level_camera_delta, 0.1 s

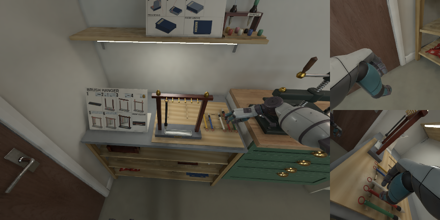R 456 661 566, -14 95 28, -97 -18 13, 18, tips 22 39 154, 30 77 155, 6 77 155. L -329 1172 74, -2 97 25, 97 7 -22, 40, tips 21 -27 153, 30 -88 154, 6 -88 155. Base. Camera 1537, 0 70 72, 100 0 0

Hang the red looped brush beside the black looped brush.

R500511500500499496500t500500500 L500500500500500500499t500500500i500500500m500500500 B500500500
